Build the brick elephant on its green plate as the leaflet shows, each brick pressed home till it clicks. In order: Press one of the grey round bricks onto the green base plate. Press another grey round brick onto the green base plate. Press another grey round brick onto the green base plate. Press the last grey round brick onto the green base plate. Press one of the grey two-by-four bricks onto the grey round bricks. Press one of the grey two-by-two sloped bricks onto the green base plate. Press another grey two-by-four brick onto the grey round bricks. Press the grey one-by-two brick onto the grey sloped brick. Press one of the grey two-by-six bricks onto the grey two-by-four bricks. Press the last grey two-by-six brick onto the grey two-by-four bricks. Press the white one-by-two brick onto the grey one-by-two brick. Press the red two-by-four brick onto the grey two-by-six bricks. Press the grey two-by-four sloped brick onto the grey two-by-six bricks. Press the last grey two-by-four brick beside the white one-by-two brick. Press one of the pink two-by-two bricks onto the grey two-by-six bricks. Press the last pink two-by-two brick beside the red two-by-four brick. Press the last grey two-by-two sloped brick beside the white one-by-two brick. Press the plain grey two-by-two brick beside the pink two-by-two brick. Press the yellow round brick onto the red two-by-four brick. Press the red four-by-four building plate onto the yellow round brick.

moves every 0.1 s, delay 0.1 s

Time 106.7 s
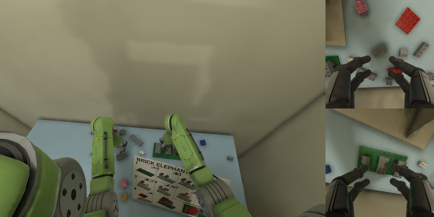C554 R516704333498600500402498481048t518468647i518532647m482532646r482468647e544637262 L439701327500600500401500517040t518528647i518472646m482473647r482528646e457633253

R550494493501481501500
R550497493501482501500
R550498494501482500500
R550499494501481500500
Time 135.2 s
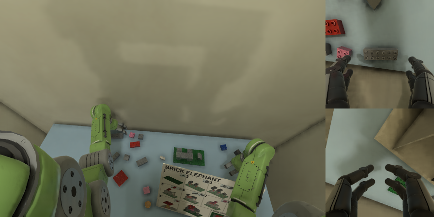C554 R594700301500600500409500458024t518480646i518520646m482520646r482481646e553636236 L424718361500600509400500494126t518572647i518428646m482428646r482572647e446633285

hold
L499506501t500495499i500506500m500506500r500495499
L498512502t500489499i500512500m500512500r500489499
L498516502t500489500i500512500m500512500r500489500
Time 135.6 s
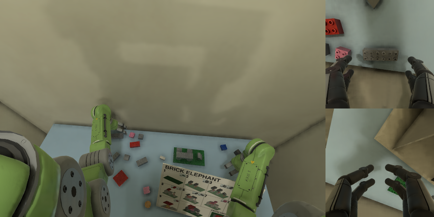C554 R594700302500600500409500458024t518480646i518520646m482520646r482481646e553636236 L423720362500600509400500494121t518569647i518432647m482432647r482569647e446633286

L499518501t500491500i500512500m500511500r500488500
L500513500501499501500t500494500i500510500m500510500r500488500
L501507499t500495500i500505500m500505500r500495500
Lt500495500i500504500m500504500r500496500
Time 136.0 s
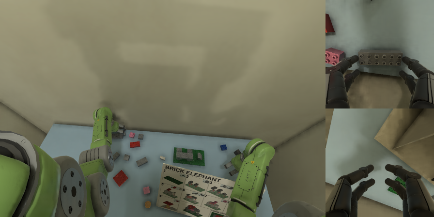C554 R594700301500600500409500458024t518480646i518520646m482520646r482481646e553636236 L423726362499600509400500493095t518557647i518446647m482446647r482553647e445633289

L500500499t500500501i500508501m500507501r500492501
Lt500489501i500525499m500524499r500475499
Lt500477500i500541494m500538494r500462494
Lt500473499m500533493r500467493
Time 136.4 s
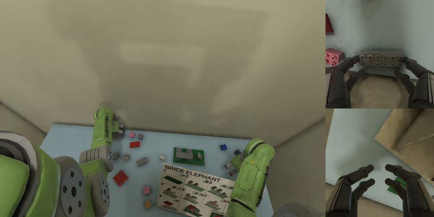C554 R594700302500600500409500458024t518480646i518520646m482520646r482481646e553636236 L423727363499600509400499493091t518557647i518451647m482462647r482537647e445634289

Lt500481501i500527498m500509499r500491499
Lt500489501i500517499m500486504r500513504
L501500499t500493501i500511500m500478505r500522505
Lt500496501i500507500m500480503r500520503
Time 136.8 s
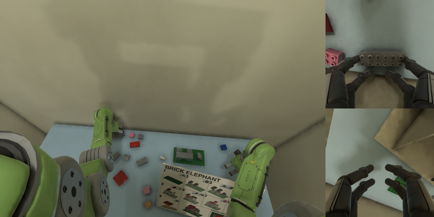C554 R594700302500600500409500458024t518480646i518520646m482520646r482481646e553636236 L423727363499600509400499493091t518557647i518451647m482474646r482525646e445634289

Lt500498501i500504500m500485501r500515501
Lt500499500i500502500m500489500r500511500
Lt500500501i500501500m500492499r500508499
L500496498t500491501i500509500m500504499r500496499
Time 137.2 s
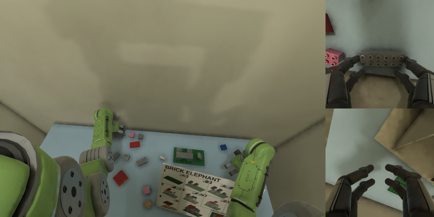C554 R594700302500600500409500458024t518480646i518520646m482520646r482481646e553636236 L423727363499600509400499493093t518559647i518450647m482455647r482544647e445634289

L501489498t500480500i500525498m500522497r500478497
L505480498t500469498i500540493m500537492r500464492
L512472496500501500500i500542492m500530493r500471493
L522468494t500463495i500553485m500527490r500473490
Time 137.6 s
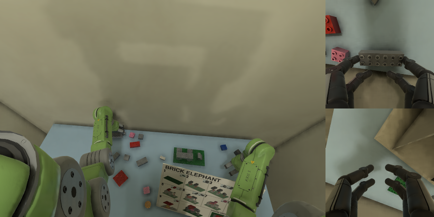C554 R594700301500600500409500458024t518480646i518520646m482520646r482481646e553636236 L425721362499600510400499493090t518555647i518450647m482481643r482518642e447634286

L533468491499502500500t500460493m500514494r500486494
L541472489499503499500i500554485m500506498r500493498
L546478488500502499500
L550484487500502500500
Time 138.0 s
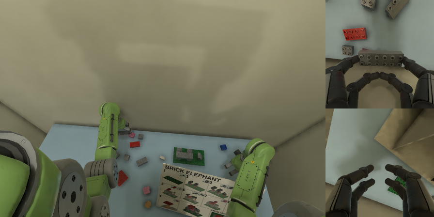C554 R593700302500600500409500458024t518480646i518520646m482520646r482481646e553636236 L440708358499600510400499496089t518554646i518450646m482493639r482506639e452633278

L552489487499503500500
L552493487499503499500
L552495486
L552497486500502499500
